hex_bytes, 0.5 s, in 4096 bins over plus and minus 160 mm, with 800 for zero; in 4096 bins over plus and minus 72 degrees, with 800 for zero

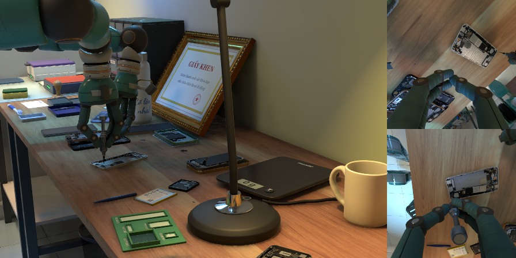R -218 321 1174, 0 100 -1, 84 0 54, 3, tips 0 -10 145, 12 8 146, -12 12 146. L -202 334 1324, -20 95 -24, -33 -29 -90, 0, tips 0 4 145, 12 -4 146, -12 -5 146. Base. Camera 391, -1 25 97, 100 2 0

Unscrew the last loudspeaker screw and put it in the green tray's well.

7F08307FF7FE805E43FFF8008147F38007F37F98007F37F9800800800800800800FFF800800800800800800800800800800800800
